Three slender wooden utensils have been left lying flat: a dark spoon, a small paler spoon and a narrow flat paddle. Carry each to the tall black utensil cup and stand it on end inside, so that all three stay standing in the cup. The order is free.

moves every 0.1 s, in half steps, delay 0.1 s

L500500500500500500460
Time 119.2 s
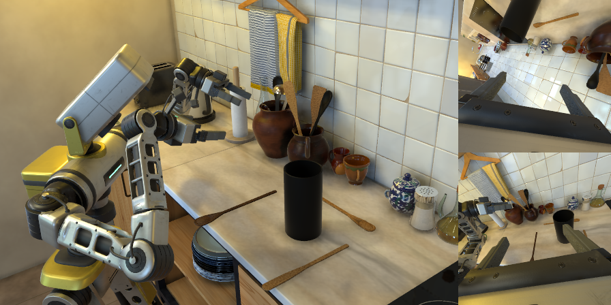C526 R476617521561537570571512431110e446652435 L502627593585541466528519594110e436664649

L500516494504498508460
L502542482511494520460
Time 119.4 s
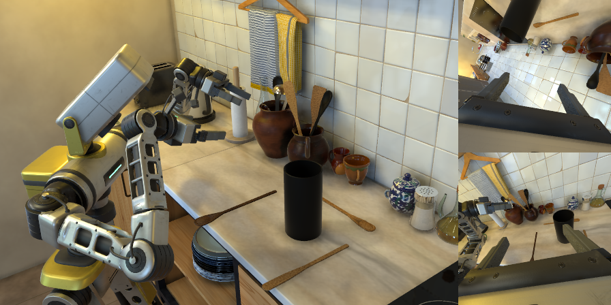C526 R476617521561537570571512431110e446652435 L502627593585541466528519594083e436664649

L503560474515490526474
L501568476513488528500
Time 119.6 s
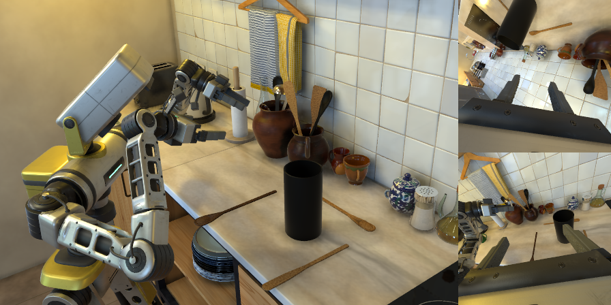C526 R476617521561537570571512431110e446652435 L503631592582548470525517595059e435659650

L499572478513486530500e446358514
L495584474513484534500e454330493
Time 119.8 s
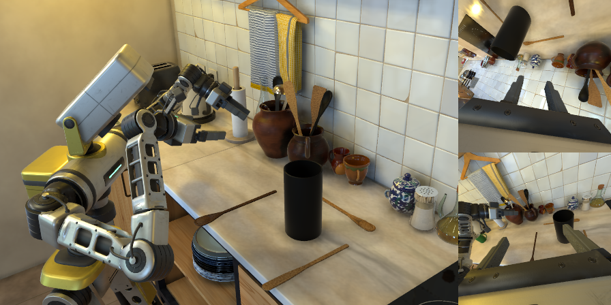C526 R476617521561537570571512431110e446652435 L503639589578558476519514597044e431649653

L487602468513478540500e493334460
L483612466511474540500
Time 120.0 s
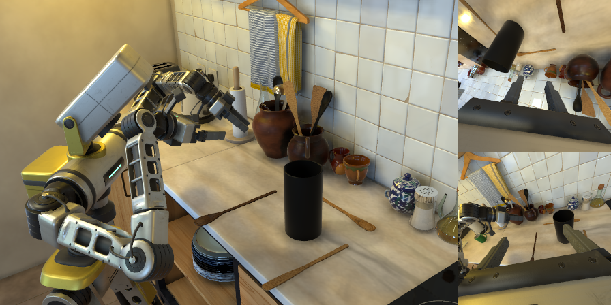C526 R476617521562537570571512431110e446652435 L502651586569572487508510599044e425629653

L479612469507472534500
L473610475503470528500
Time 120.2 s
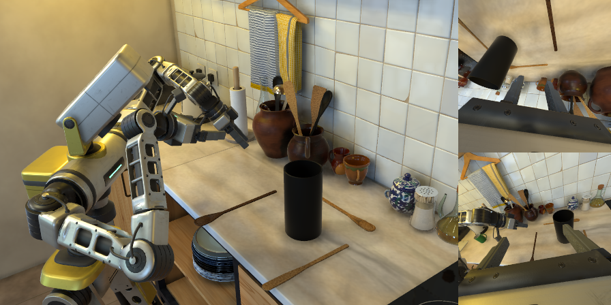C526 R476617521562537570571512431110e446651435 L500663582558581497496506600044e428613646

L471606479501470524500
L467602481501468518500
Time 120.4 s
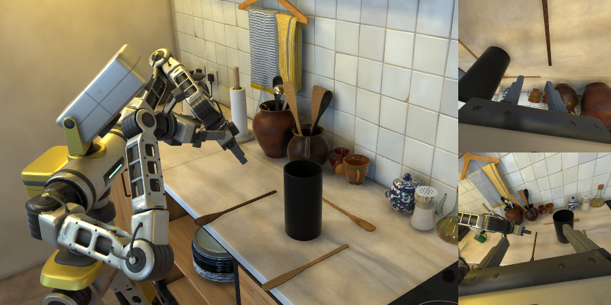C526 R476617521562537570571512431110e446651435 L497675580550587505483504599044e435606638

L464598485500466514500
L462592489500466510500e575522456
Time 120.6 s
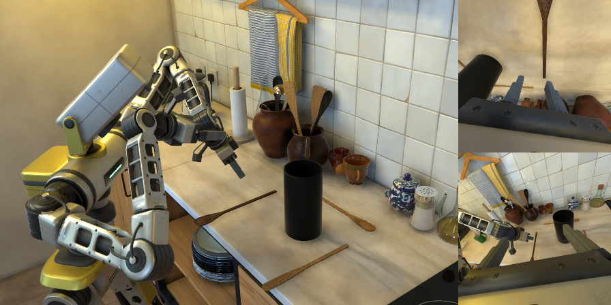C526 R476617521562537570571512431110e446651435 L493686578543590512471502596044e443602631

L464584495500466506500e573546470
L470568497500472502500e559550482
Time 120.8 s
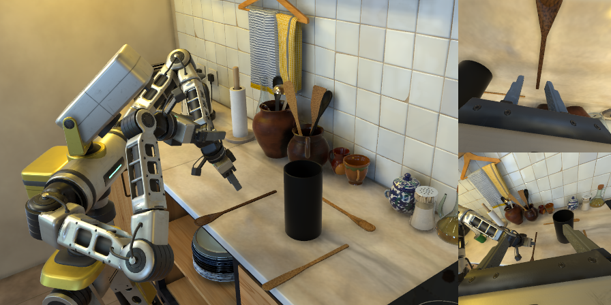C526 R476617520562537570571512431110e446651435 L490694577539591516462500592044e451604625

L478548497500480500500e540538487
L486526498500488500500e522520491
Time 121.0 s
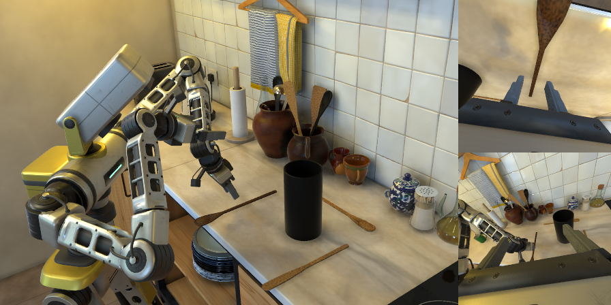C526 R476617521562537570571512431110e446651435 L486703576536591521450500587044e458609623

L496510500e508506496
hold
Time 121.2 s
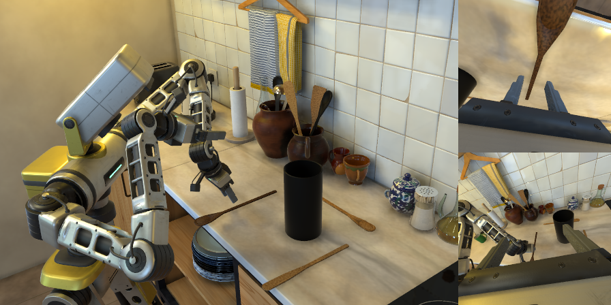C526 R476617521562537570571512431110e446651435 L485706576535591522447500585044e461612622

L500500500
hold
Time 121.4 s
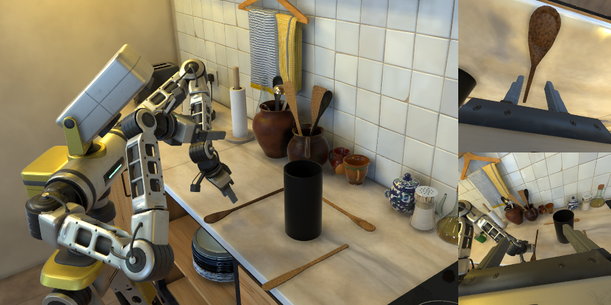C526 R476617521561537570571512431110e446651435 L485706576535591522447500585044e461612622

hold
L494518498500502498500
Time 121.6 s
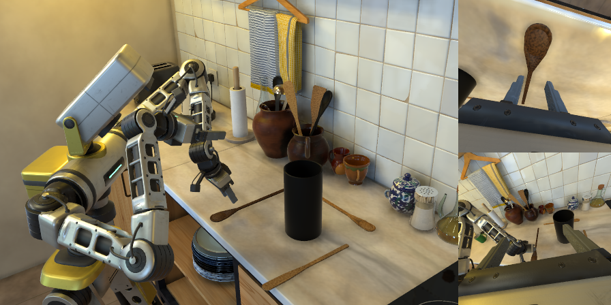C526 R476617521561537570571512431110e446652435 L485706576535591522447500585044e461612621

L490536496502502494500
L488544494504500494500
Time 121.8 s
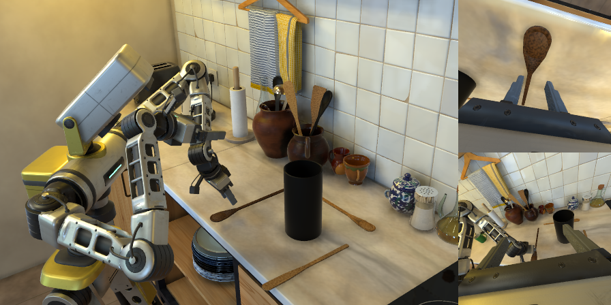C526 R476617521561537570571512431110e446652435 L484708576536591522448500585044e462613621

L486544492504500496500
L488538492502500496500
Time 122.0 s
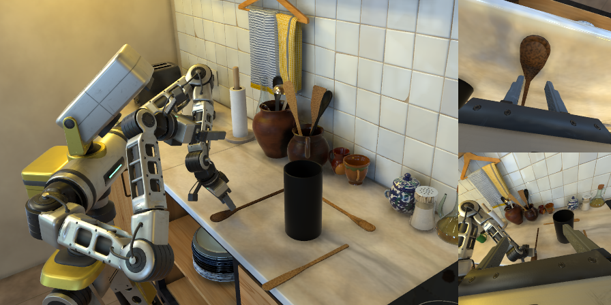C526 R476617521561537570571512431110e446651435 L483713575538589524447500585044e466615617

L490526494502500496500
L492524496
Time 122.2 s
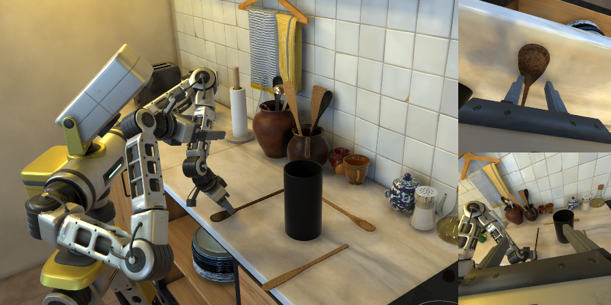C526 R476617521562537570571512431110e446651435 L482715575540588525447500585043e469617613

hold
hold
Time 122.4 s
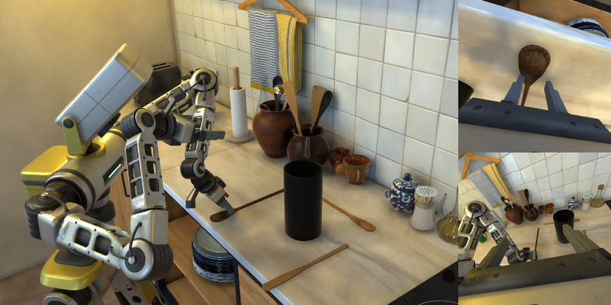C526 R476617521562537570571512431110e446652435 L482715575543587525447502585043e470618612

hold
L494500498
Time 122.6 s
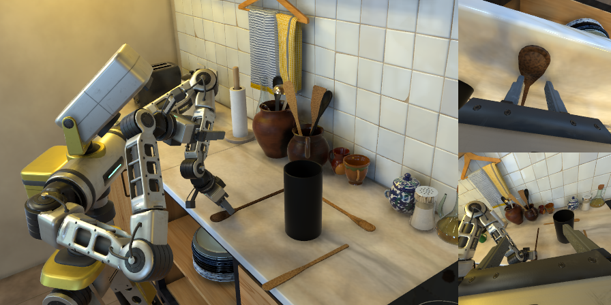C526 R476617521562537570571512431110e446652435 L482715575543586525447502584043e470618612

L500478500e481494527
L534462511504500500500e477498543
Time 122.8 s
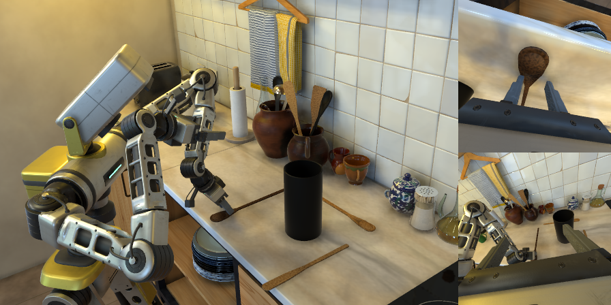C526 R476617521561537570571512431110e446652435 L482714574541588525447501585044e470617612

L555466520506500494500e479496533
L554502517506500494500
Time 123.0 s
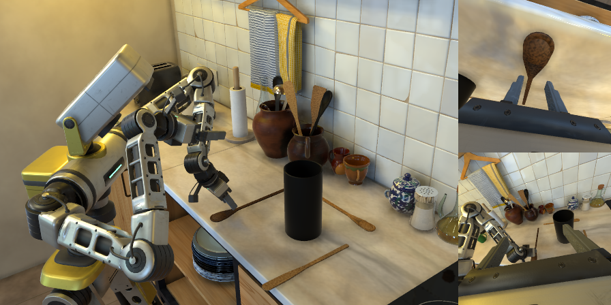C526 R476617521562537570571512431110e446652435 L486710576542587526447500585044e467617617

L536536511504500496500
L518542506
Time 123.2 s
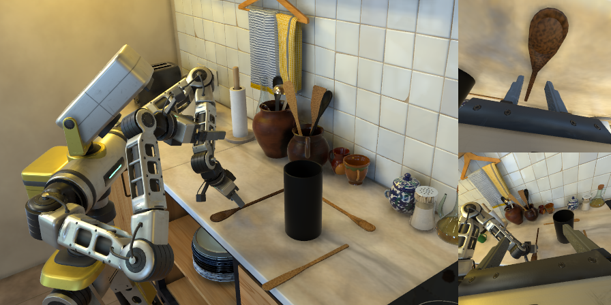C526 R476617521562537570571512431110e446652435 L492712578544585528447499585044e467618618

L504534502500500498500
L498518500
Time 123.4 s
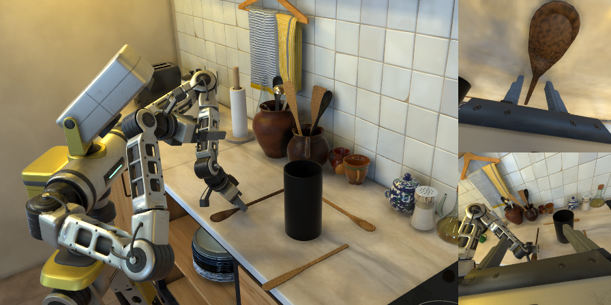C526 R476617521561537570571512431110e447651435 L493715578544585528447499585044e469621616

L498514500
hold
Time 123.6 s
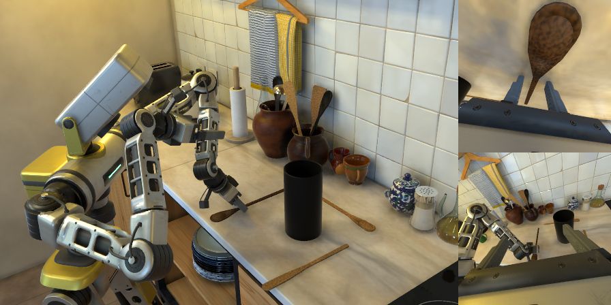C526 R476617521562536570571512431110e446651435 L493716578546584529447500585043e470621616

hold
L498508500498500504460
L498504500498500504460
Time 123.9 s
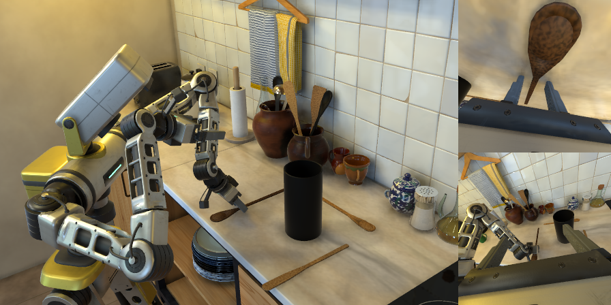C526 R476617521562537570571512431110e446652435 L493716578546584529447500585043e470621616

L498502500498500502461
L500502502
